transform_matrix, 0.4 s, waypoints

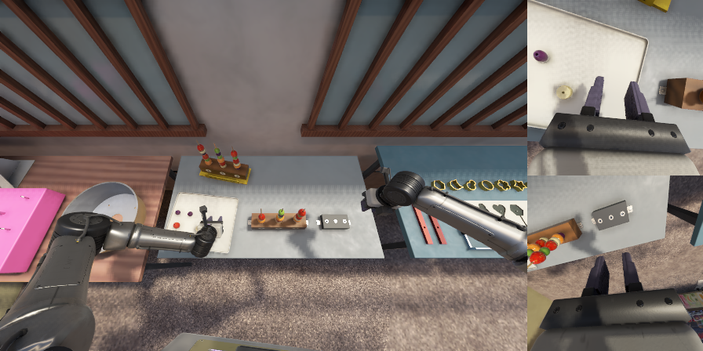R 436 -354 318, 0 0 -100, 0 -100 0, 24. L 363 243 114, 62 5 -78, 9 -100 0, 35. Base. Head 6 64. Camera 221 6 940, 43 4 -90, 10 -99 0
right matrix: 1.000 0.000 0.001 0.436 0.000 -1.000 0.001 -0.354 0.001 -0.001 -1.000 0.318; gripper: 0.024
left matrix: 0.777 0.087 0.623 0.363 0.070 -0.996 0.052 0.243 0.626 0.004 -0.780 0.114; gripper: 0.035
base: 0.000 0.000 0.000
head: 0.101 1.122

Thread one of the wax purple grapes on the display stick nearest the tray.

right matrix: 1.000 0.001 0.002 0.436 0.001 -1.000 0.001 -0.355 0.002 -0.001 -1.000 0.318
left matrix: 0.771 0.145 0.620 0.403 0.115 -0.989 0.088 0.394 0.626 0.003 -0.780 0.087
head: 0.102 1.122
